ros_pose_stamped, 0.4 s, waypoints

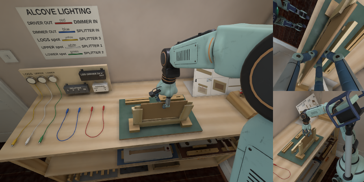R 425 23 199, -7 -1 -100, 100 -2 -7, 2, tips 0 -11 147, 7 5 145, -4 5 146. Base. Camera 55 201 664, 72 -8 -69, -10 -99 0
pose: {position: {x: 0.4251, y: 0.0231, z: 0.1990}, orientation: {x: -0.714, y: -0.700, z: 0.025, w: 0.021}}
gripper: {position: 0.0018}
thumb: {thumb_x: 0.0000, thumb_y: -0.0113, thumb_z: 0.1466}
index: {index_x: 0.0071, index_y: 0.0051, index_z: 0.1447}
middle: {middle_x: -0.0044, middle_y: 0.0050, middle_z: 0.1456}
base: {forward: 0.0000, left: 0.0000, turn_left: 0.000}

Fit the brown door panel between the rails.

pose: {position: {x: 0.4246, y: 0.0232, z: 0.1758}, orientation: {x: -0.714, y: -0.700, z: 0.024, w: 0.020}}
gripper: {position: 0.0000}
thumb: {thumb_x: 0.0000, thumb_y: 0.0036, thumb_z: 0.1386}
index: {index_x: -0.0055, index_y: -0.0027, index_z: 0.1368}
middle: {middle_x: 0.0057, middle_y: -0.0050, middle_z: 0.1383}
base: {forward: -0.0002, left: -0.0001, turn_left: 0.000}
